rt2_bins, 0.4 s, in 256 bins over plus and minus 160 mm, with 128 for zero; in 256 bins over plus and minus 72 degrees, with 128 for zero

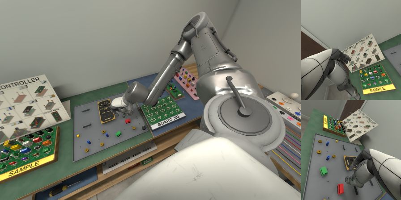R 503 -141 100, 3 3 -100, 80 59 4, 10, tips 15 32 134, 16 69 136, 7 47 80, -10 43 71. L 580 346 417, 0 0 -100, -100 0 0, 104, tips 9 10 133, 25 -112 135, 6 -113 135, -11 -113 131. Base. Head -39 48. Camera 117 -49 637, 51 -42 -75, -63 -77 0

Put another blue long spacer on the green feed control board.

0 118 197 122 128 127 130 230 128 128 128 128 128 128 128 128 128 128 128 128 128 129 128 128 128 128 0 128 128 128 128 128 128 128 128 128 128 128 128 128 128 128 128 128
